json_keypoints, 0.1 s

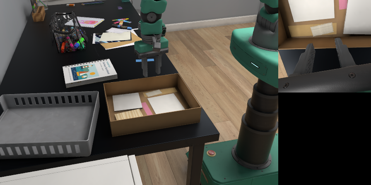R 536 36 836, 1 0 -100, 98 20 1, 40. Camera 741 902 1326, -15 -83 -55, -98 20 -4
{"arm": {"points": [535.0, 35.2, 956.5, 506.2, 29.8, 836.3, 565.0, 41.8, 836.7]}}

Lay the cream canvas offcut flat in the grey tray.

{"arm": {"points": [532.5, 36.1, 949.2, 503.7, 30.7, 829.0, 562.5, 42.7, 829.4]}}
